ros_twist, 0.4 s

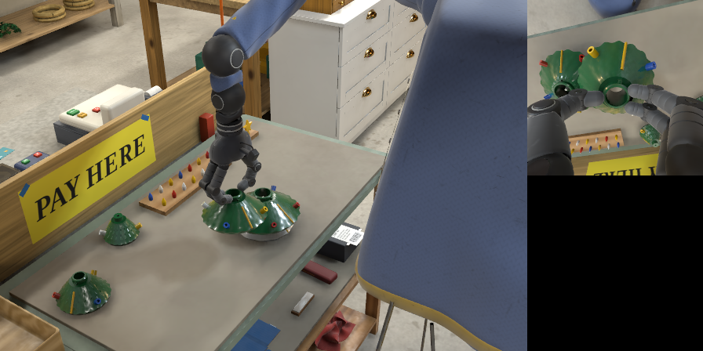R 621 -135 189, 1 1 -100, 26 97 1, 33, tips 0 -28 159, 15 28 160, -15 27 161. Base. Camera -151 899 1070, 46 -70 -54, -85 -53 -3

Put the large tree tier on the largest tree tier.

twist: {linear: {x: 0.002, y: -0.242, z: 0.042}, angular: {x: 0.00, y: 0.00, z: 0.69}}
gripper: {position: 0.018}
thumb: {thumb_x: 0.000, thumb_y: 0.000, thumb_z: 0.000}
index: {index_x: 0.000, index_y: 0.000, index_z: 0.000}
middle: {middle_x: 0.000, middle_y: 0.000, middle_z: 0.000}
cmd_vel: {linear: {x: 0.000, y: 0.000}, angular: {z: 0.000}}
